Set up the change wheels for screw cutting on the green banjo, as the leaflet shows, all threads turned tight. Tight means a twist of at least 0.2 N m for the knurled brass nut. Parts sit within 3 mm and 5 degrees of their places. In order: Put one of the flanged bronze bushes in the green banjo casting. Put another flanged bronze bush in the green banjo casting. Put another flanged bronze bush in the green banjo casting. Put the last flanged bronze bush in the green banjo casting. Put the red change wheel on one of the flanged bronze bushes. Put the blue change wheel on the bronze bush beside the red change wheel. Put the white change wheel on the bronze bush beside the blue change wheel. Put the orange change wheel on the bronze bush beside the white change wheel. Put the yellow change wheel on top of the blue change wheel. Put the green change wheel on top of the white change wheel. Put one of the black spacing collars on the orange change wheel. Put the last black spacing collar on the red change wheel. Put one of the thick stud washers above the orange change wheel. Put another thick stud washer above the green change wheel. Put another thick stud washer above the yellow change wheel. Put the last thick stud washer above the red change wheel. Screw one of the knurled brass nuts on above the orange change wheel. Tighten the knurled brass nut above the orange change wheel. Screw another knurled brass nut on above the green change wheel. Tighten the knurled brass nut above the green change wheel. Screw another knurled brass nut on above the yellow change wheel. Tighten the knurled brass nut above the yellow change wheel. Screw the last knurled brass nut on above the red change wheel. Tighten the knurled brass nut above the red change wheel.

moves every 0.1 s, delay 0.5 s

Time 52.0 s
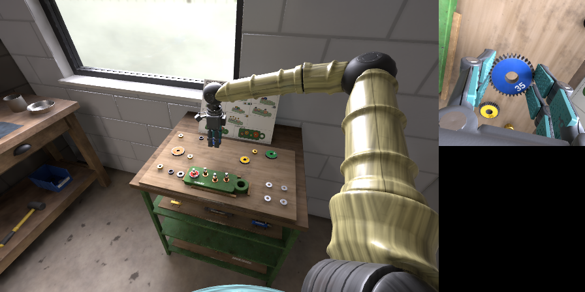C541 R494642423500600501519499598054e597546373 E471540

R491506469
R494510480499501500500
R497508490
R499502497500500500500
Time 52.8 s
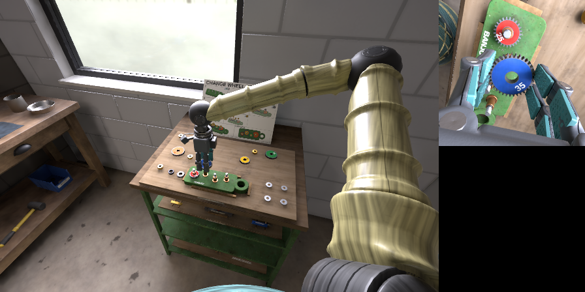C541 R485645391500600500521500598054e596544373 E471540

R500507500
R501514499
R500515500
R499510500
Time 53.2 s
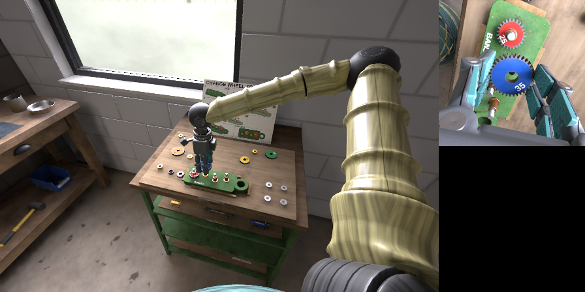C541 R485645390500600500521500598054e596544373 E471540

R500509499
R500510499
R500512499
R499512500
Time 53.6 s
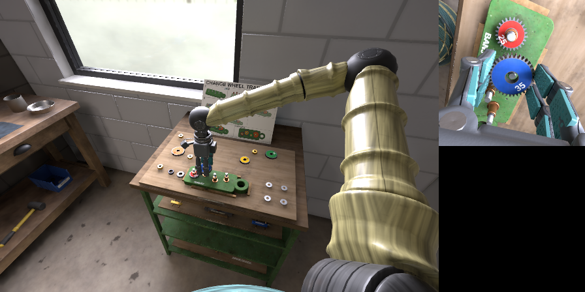C541 R485650390500600500521500598054e595546374 E471540

R499507500
hold
hold
R500501499500500500512
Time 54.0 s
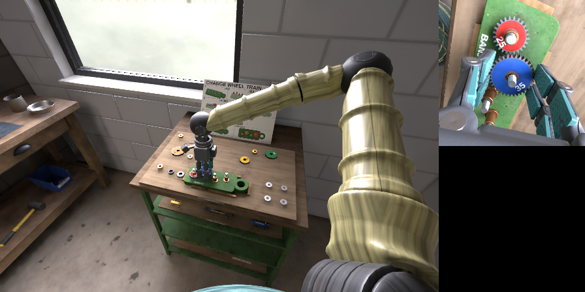C541 R485655390500600500521500598054e594548375 E471540

hold
hold
hold
R500494500
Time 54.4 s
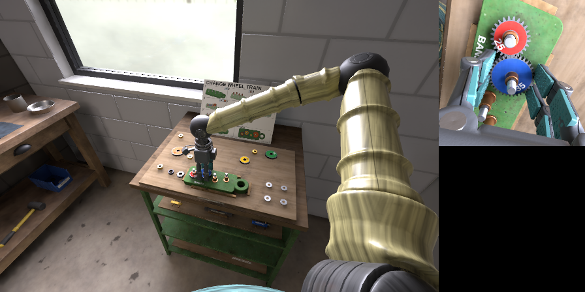C541 R485657391500600500521500598054e593548376 E471540

R500483500e505497497
R499474500
R498469499
R494472500500490500500
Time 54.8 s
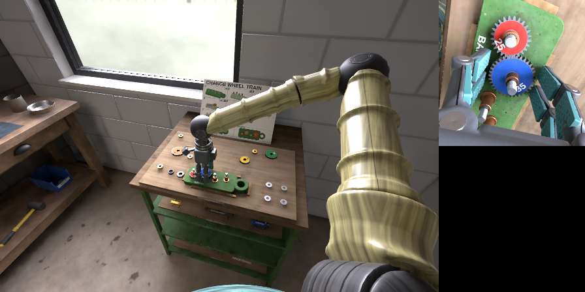C541 R485657390500600500521500598066e593548376 E471540

R489480501500471499500
R485489503500458499500
R482495503500455500500
R480498503500454500500e484505508
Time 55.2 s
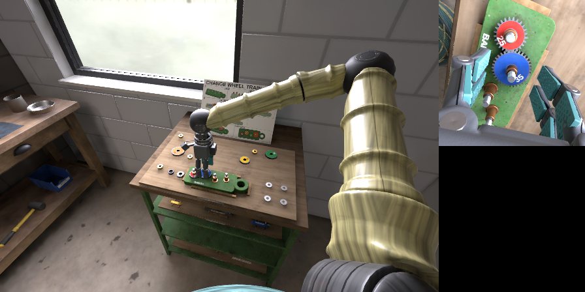C541 R485645390500600500519500598066e596545374 E471540

R480499503500453500500
R480500503500453500500
R479499503500454500500
R480500503500454500500
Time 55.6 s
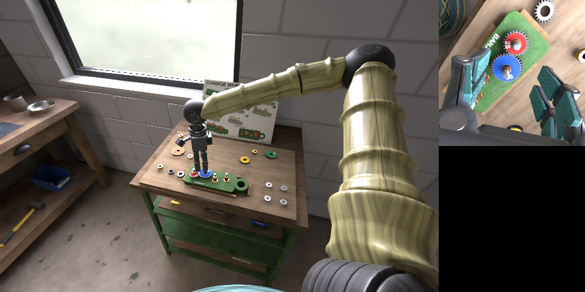C541 R478641392500600500458500591066e591543375 E471540

R480501503500453500500
R481502502500454501500
R481504502500453501500e485510506
R482506503500453500500e485510506
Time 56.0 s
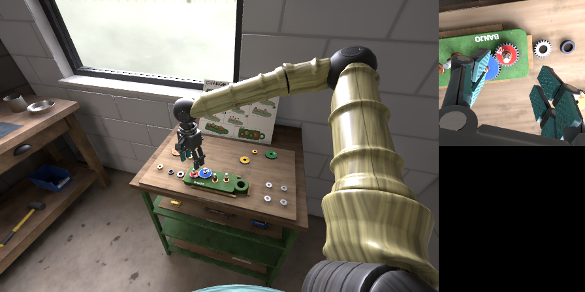C541 R469641393500600500409500541066e583545378 E471540

R483509503500454500500e484510506
R484512502500455500500e486511506
R488515501501454500500
R492517501501459501500
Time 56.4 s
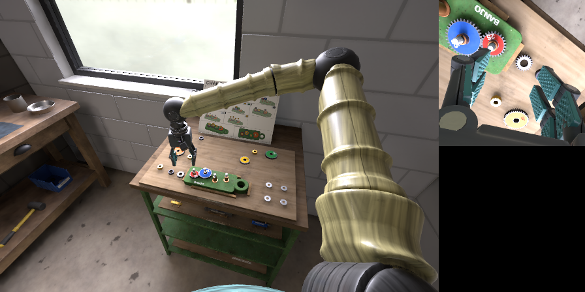C541 R461642394500600500404500471066e575547381 E471540

R495520500500467501500
R497516500500480500500
R499507500500492500500
hold
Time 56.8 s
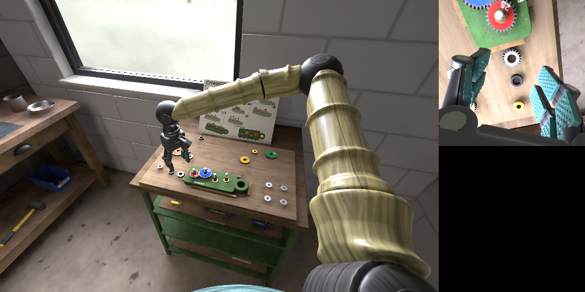C541 R455647395500600500439500421066e568552383 E471540

R500499499
hold
R500505500500500500481
R501513500
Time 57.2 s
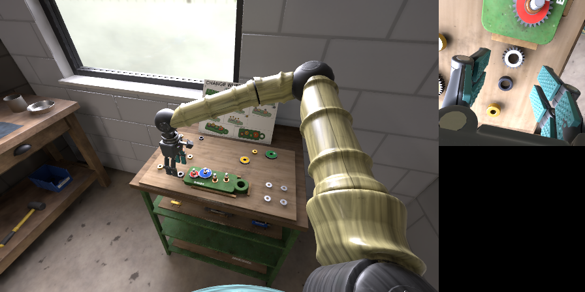C541 R454654396500600500469500405066e566556384 E471540

R501518500
R501519500
R500514500
hold
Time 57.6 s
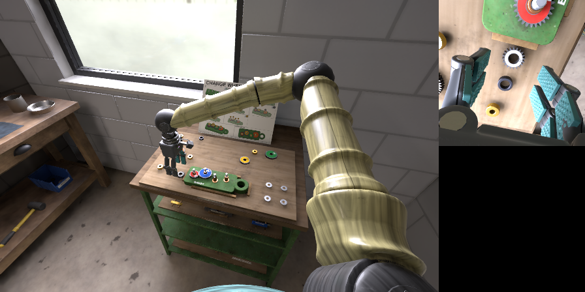C541 R454655396500600500469500405066e566556385 E471540

R500500499
hold
hold
R500500500500500500460
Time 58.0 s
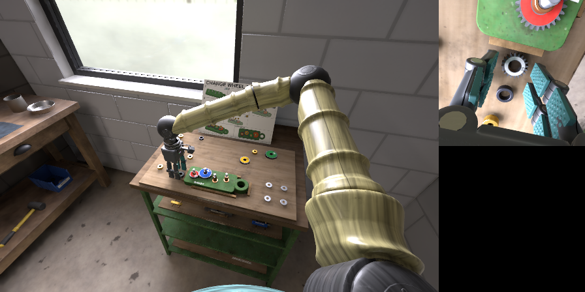C541 R454662396500600500469500405047e565560385 E471540

R500500500500500500460
R500499499500500500460
R500499499501500500469
hold
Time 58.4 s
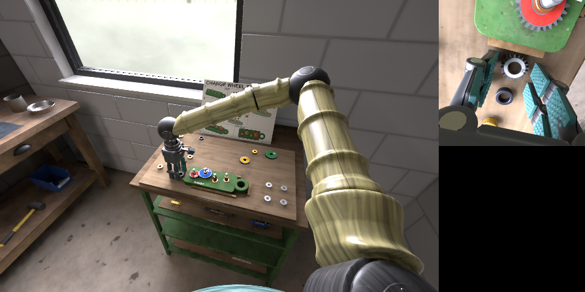C541 R454662396500600500469500405047e565560385 E471540

R499500500500500500500
R499495500
R500486500
R500476499500507500500
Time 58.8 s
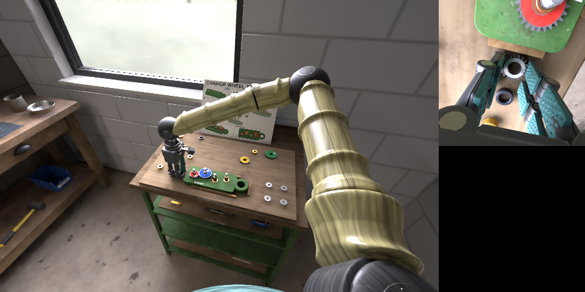C541 R454662396500600500469500405030e565560385 E471540

R501471498500519500500
R504470498500531500500e508488496
R509472498500540499500
R515476496499544500500
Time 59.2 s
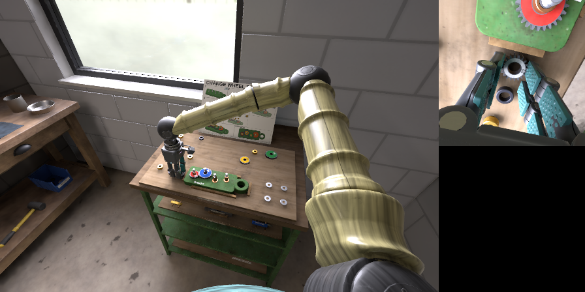C541 R454660396500600500469500405030e566558385 E471540

R520481493499546500500
R525488491500546499500
R528494491500546499500
R528497491500546500500
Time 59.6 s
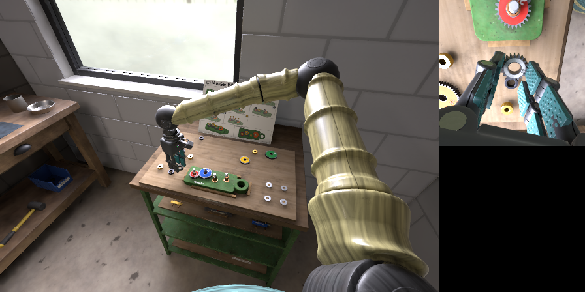C541 R457645395500600501425500434030e570552383 E471540

R528499491499547500500e528499491
R528500490499547500500e527502491
R529500491500547499500e529499489
R529499490500547499500e529499488
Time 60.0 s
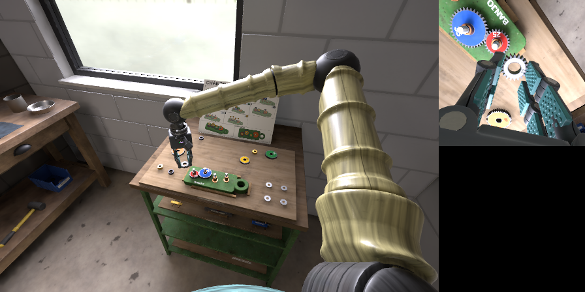C541 R467641392500600501401500490030e581547379 E471540

R528499490500546500500e528501488
R528500491500546500500e527504488
R528501491499547500500
R525504491499542499500
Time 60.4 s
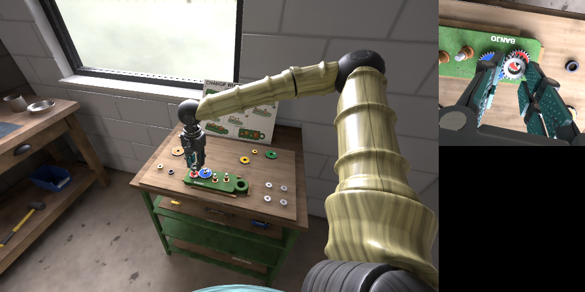C541 R480641388500600500419500558030e593546375 E471540

R520508493500535499500
R513509496500524499500
hold
R501501499500502500500
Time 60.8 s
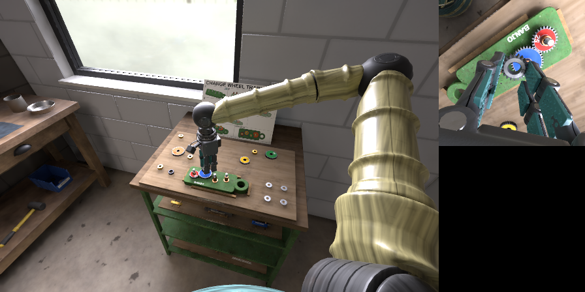C541 R494642383499600500484500599030e606548369 E471540

hold
hold
R499499499
hold
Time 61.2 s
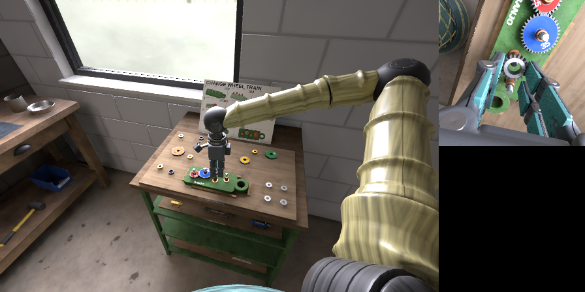C541 R499644382500600500513500599030e612550367 E471540

R499499499
R499499499
R499499499
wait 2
R500507500
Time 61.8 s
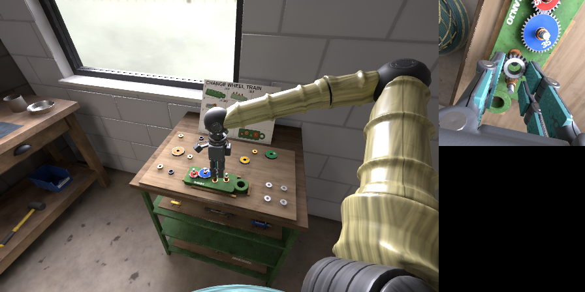C541 R499644382500600500513500599030e612550367 E471540

R499515500
R499515500
R499511500
R500509499
R500510499
R500514499
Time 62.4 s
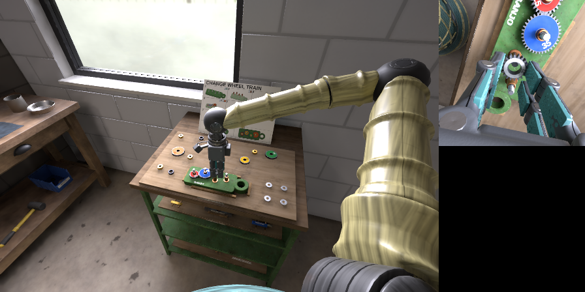C541 R498648382500600500513500599030e611550368 E471540

R500519499
R500515500
hold
hold
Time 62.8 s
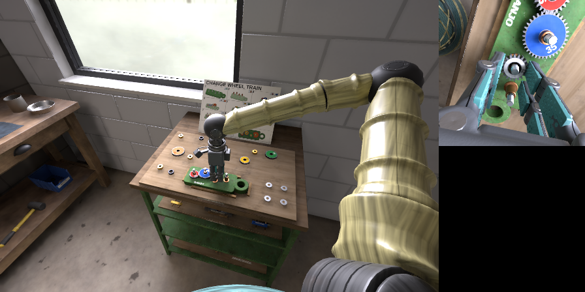C541 R498651382500600501513499599030e610551369 E471540

hold
hold
R500500499500500500540
R500500499500500500540
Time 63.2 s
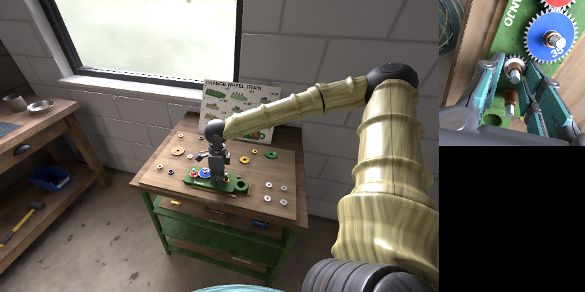C541 R498656382500600500513500599030e609553369 E471540

R499500499500500500540
R499500500500500500535
hold
hold
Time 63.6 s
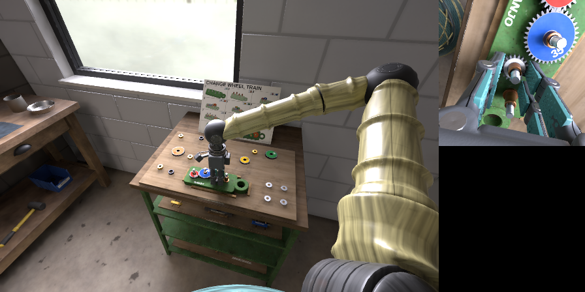C541 R498656382500600500513500599030e609553369 E471540

R500493499
R500483500e506498496
R499474501
R497468502
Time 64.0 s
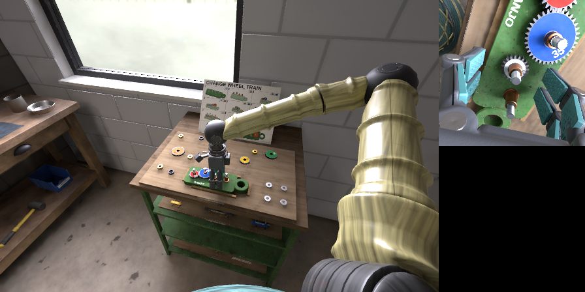C541 R498656382500600500513500599079e609553369 E471540

R491471507
R483483515500501500500
R475492525500502499500
R469497532500503499500
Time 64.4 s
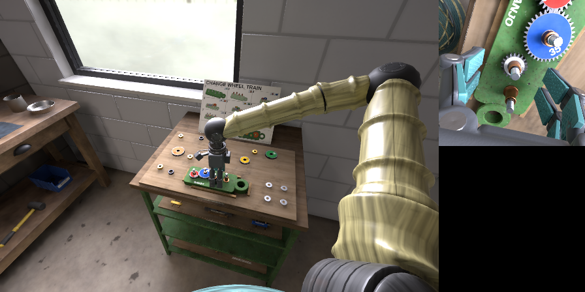C541 R498650382500600500513500599079e611551368 E471540

R465499534500503500500
R464500535500503501500e461499516
R465500536501503501500e462502515
R464500537501502500500
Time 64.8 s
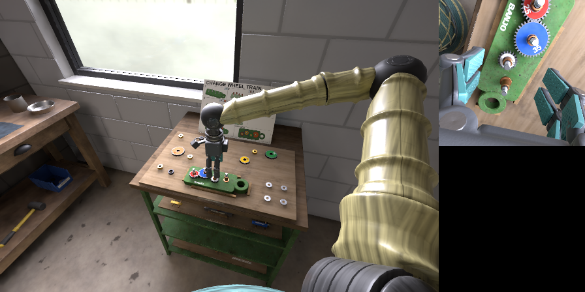C541 R493641387500600500514500599079e604546370 E471540

R464500536501502500500
R464500535501503501500
R464500536501503501500
R464503537501503500500
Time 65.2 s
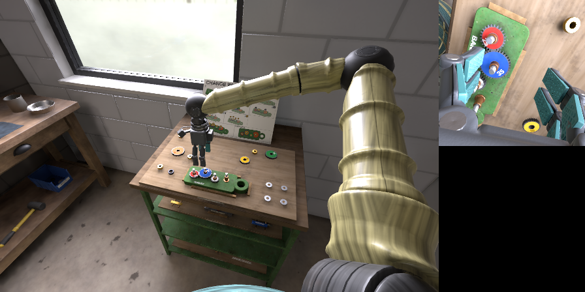C541 R476641404500600499519501598079e587545377 E471540

R467509534501503500500
R473518528501502501500
R482525519502502501500
R490529511
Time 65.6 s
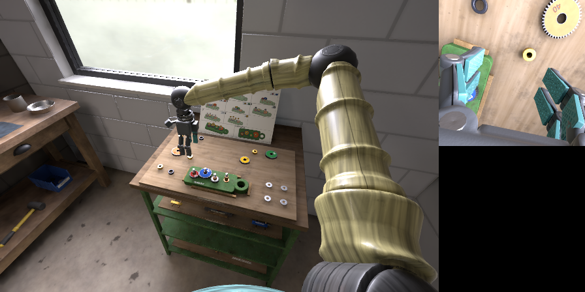C541 R463641418500600499522501597079e568546382 E471540

R496524505501501500500
R499512501
hold
R500499499
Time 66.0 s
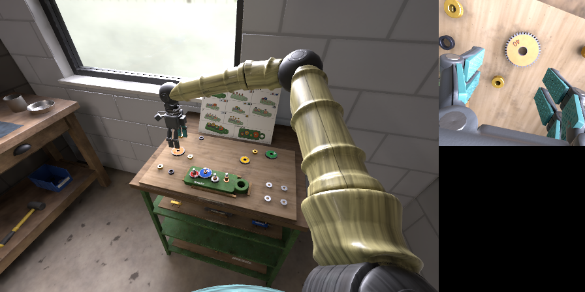C541 R449648432500600499526501596079e552551385 E471540

hold
hold
hold
R501500500
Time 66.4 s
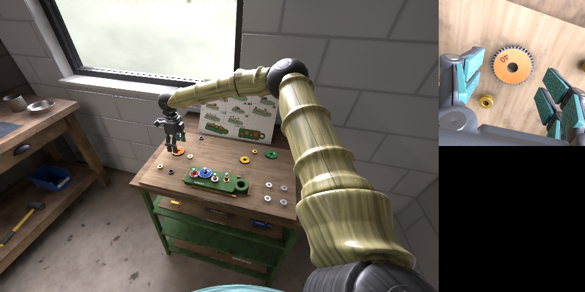C541 R447654434501600499527500596079e549555386 E471540

hold
hold
hold
R500509500
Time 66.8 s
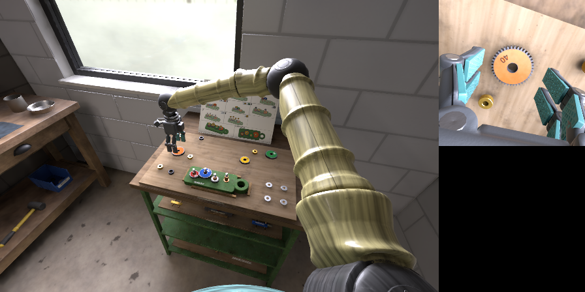C541 R447654434500600500527500596079e549555386 E471540

R500518500
R500521500
R500517500
R500509499
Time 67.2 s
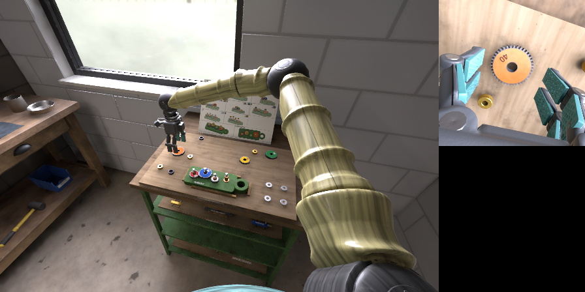C541 R448654434500600500527500596079e549555386 E471540

R500502499
hold
hold
R500500500500500500460
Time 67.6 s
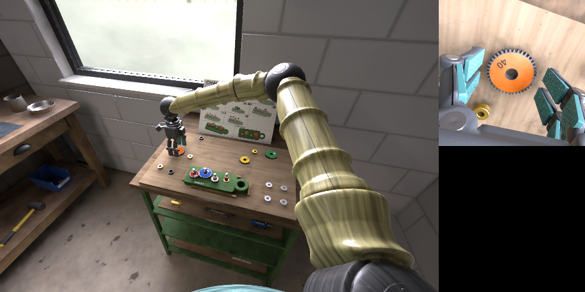C541 R448662434500600500527500596079e548559386 E471540

R500500499500500500460
R500500499500500500460
R500500500500500500460
R500498500500500500490
R500490500500500500490
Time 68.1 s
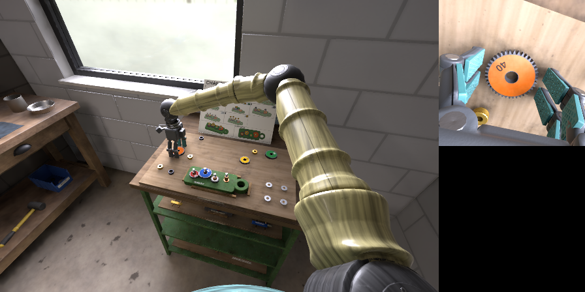C541 R448663434500600500527500596079e548559387 E471540

R500479499501500500490
R501467498
R504459495
R511462489499500500500
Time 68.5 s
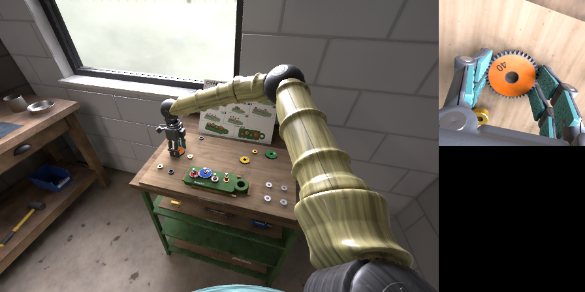C541 R448663434500600500527500596062e548559387 E471540

R520470482
R529482475e539489493
R536491469
R539497466
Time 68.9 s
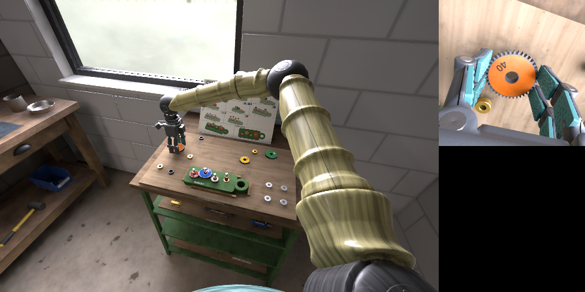C541 R449651433500600501527499596062e552552385 E471540

R539498465
R539500465
R539500465
R540500465
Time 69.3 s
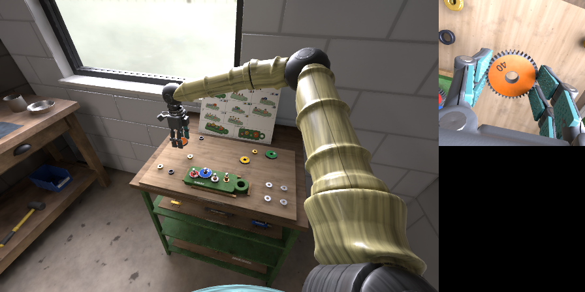C541 R461642423500600501527500596062e568546382 E471540

R540500465
R540499465e545509482
R539499466
R537500467
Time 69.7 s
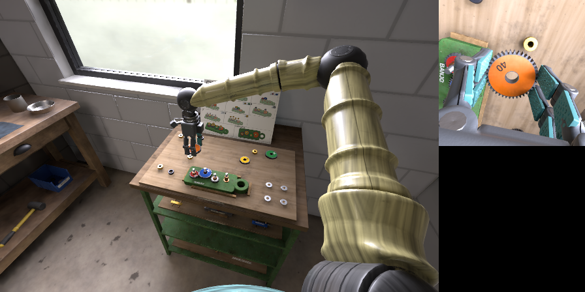C541 R476642410499600501527500596062e587545377 E471540

R534502470
R526507477
R516510484
R507507492
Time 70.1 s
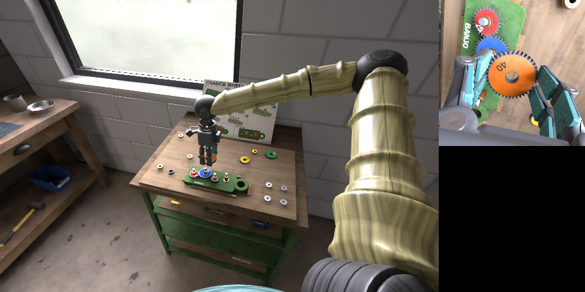C541 R494642395499600500527500596062e608548368 E471540

R502502497
hold
hold
R500507500
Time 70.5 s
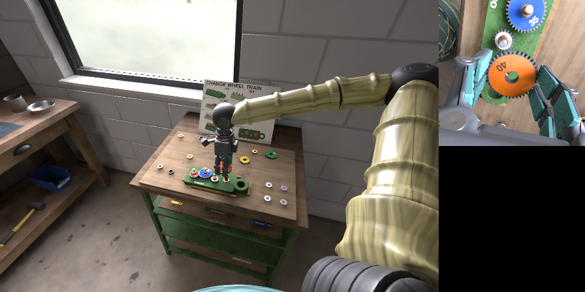C541 R507644383500600500527500596062e620552362 E471540

R500515500
R500514500
R500510500501501501500
R500509499
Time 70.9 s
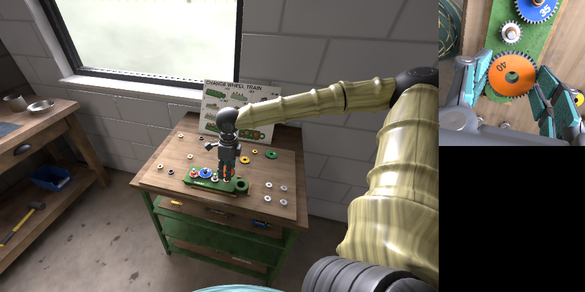C541 R508645383500600500527500596062e621553361 E471540

R499510499
R500512500
R500512500
R500507499
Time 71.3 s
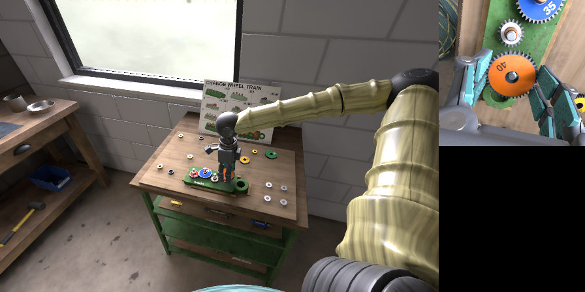C541 R508651383500600500528500596062e620554362 E471540

hold
hold
R499501499500500499512
hold
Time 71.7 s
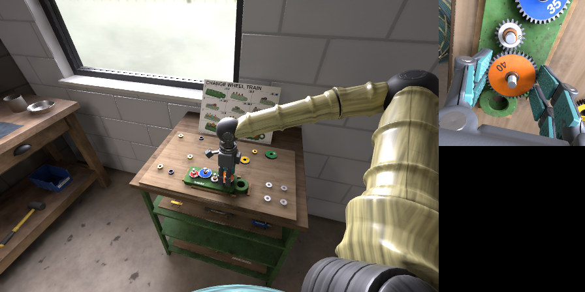C541 R508657383499600500528500596062e619556363 E471540

R499501500500500500500
hold
R500493499
R500482499e505499496
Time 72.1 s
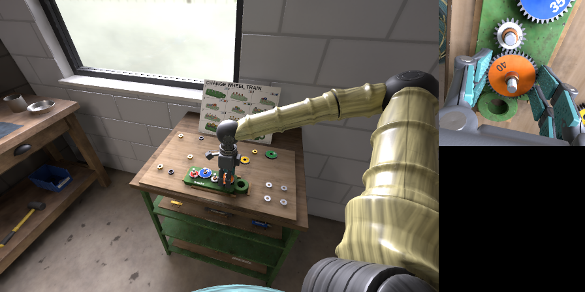C541 R508657383500600500528500596063e618555364 E471540

R500472501
R502466503
R506470510
R513481519
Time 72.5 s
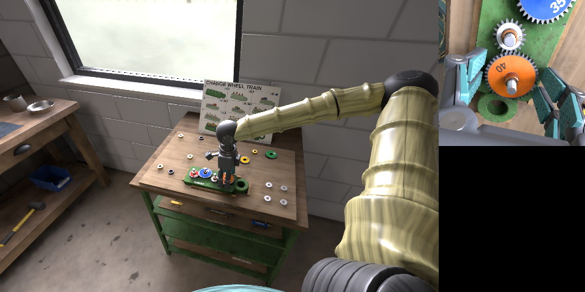C541 R508656383500600500528500596074e619555364 E471540

R520491530
R525497539
R528500543
R529502543
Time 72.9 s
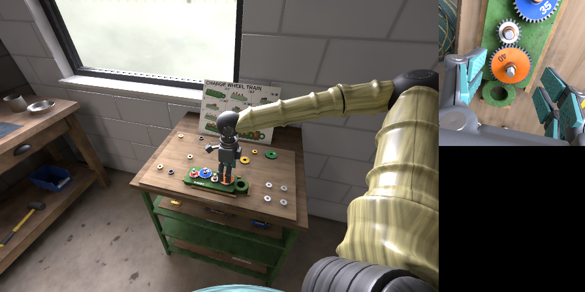C541 R509643385499600501528500596074e623553360 E471540

R527507540
R523516535e504511499
R516524525501499500500e500510502
R509530514e497507504
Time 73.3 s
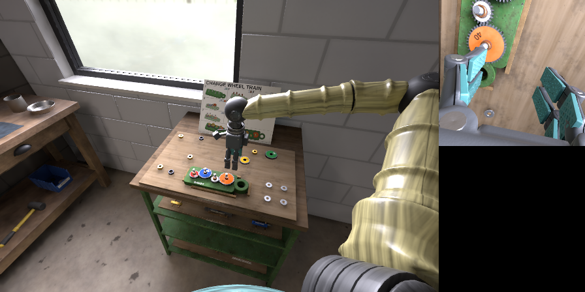C541 R518641398499600500528500596074e628556356 E471540

R503524506e495505505
R501512501
hold
hold
